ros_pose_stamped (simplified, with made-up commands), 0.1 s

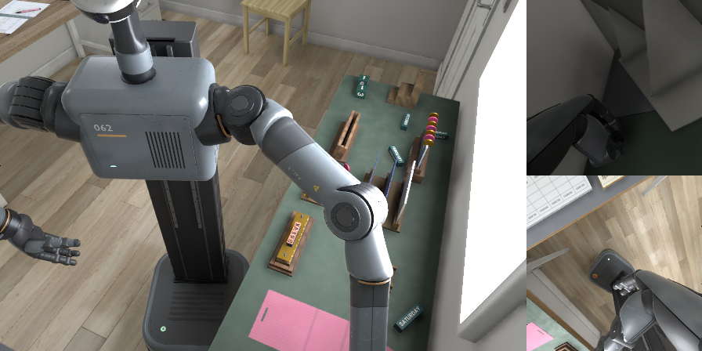R 249 -180 215, -9 91 -39, -20 -40 -89, 96, tips 17 -13 122, 29 106 123, 6 107 125, -18 107 121. L 668 456 34, 0 0 -100, -99 -12 0, 17, tips 17 -29 123, 25 -62 125, 6 -63 124, -13 -40 63. Base. Camera 721 251 1009, -67 0 -74, -2 100 2
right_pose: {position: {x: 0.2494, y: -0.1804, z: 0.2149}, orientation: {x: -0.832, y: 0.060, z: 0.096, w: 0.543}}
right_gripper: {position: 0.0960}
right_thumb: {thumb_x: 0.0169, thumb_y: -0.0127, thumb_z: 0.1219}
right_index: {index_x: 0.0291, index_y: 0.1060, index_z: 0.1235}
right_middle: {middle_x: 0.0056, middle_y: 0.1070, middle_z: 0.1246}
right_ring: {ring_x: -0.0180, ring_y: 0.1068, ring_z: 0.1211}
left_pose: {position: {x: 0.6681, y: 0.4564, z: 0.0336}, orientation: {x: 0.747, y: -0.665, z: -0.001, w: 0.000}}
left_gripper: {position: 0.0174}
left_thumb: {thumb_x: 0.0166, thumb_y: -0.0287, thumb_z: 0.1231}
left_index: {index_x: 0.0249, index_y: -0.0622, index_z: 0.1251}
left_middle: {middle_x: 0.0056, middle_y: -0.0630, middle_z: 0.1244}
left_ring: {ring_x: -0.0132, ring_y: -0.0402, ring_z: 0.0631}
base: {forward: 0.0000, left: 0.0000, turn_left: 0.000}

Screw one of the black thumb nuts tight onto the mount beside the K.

right_pose: {position: {x: 0.2489, y: -0.1808, z: 0.2150}, orientation: {x: -0.832, y: 0.060, z: 0.095, w: 0.543}}
right_thumb: {thumb_x: 0.0168, thumb_y: -0.0127, thumb_z: 0.1219}
left_pose: {position: {x: 0.6614, y: 0.4557, z: 0.0741}, orientation: {x: 0.766, y: -0.643, z: 0.003, w: -0.007}}
left_gripper: {position: 0.0027}
left_thumb: {thumb_x: 0.0182, thumb_y: -0.0426, thumb_z: 0.1194}
left_index: {index_x: 0.0238, index_y: -0.0532, index_z: 0.1222}
left_middle: {middle_x: 0.0056, middle_y: -0.0561, middle_z: 0.1216}
left_ring: {ring_x: -0.0132, ring_y: -0.0402, ring_z: 0.0601}
base: {forward: 0.0001, left: 0.0000, turn_left: 0.000}
